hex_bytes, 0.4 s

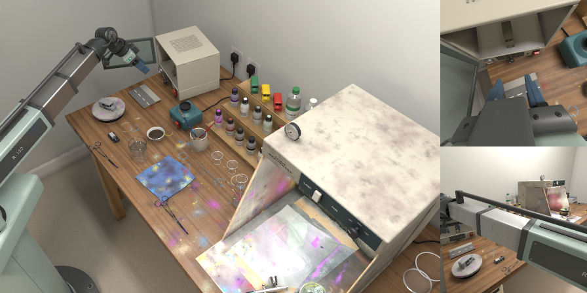R -321 1007 1358, 49 83 26, 46 0 -89, 47. Camera 1957, 0 74 67, 100 0 0

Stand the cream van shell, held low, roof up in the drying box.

done
